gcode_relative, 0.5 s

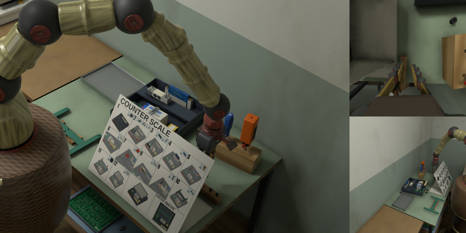R 339 -547 98, 1 1 -100, 96 -29 0, 22. Base. Camera -845 -790 1367, 72 22 -66, 36 -93 8

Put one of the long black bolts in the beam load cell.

G91 G1 X-26.9 Y-24.9 Z-12.9
